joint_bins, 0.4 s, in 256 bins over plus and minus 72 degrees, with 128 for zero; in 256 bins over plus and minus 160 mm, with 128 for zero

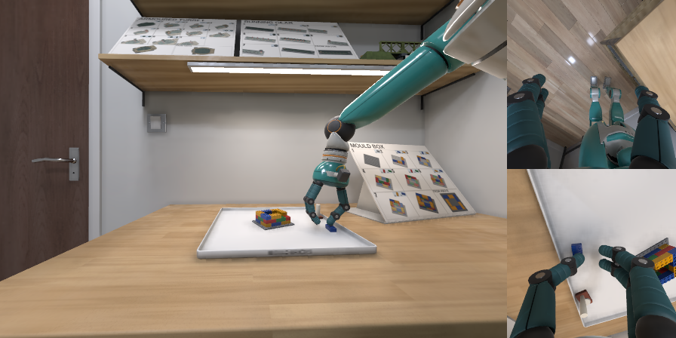R joints 70 132 -75 118 121 -49 -46, 335 -509 33, 13 12 -98, 73 66 18, 20, tips 0 -19 145, 12 19 147, -12 18 147. L joints 138 69 -85 103 -63 95 -26, 470 156 219, 0 0 -100, 0 -100 0, 126, tips 0 75 145, 12 -74 147, -12 -74 147. Torso joints 385. Base. Head -46 0. Camera 158 -64 162, 70 -72 0, -72 -70 0

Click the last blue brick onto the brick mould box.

127 126 131 128 126 127 132 44 128 127 129 128 128 128 128 128 128 128 128 128 128 128 128 128 255 128 128 128 128 128 128 128 128 128 128 128 128 128 128 128
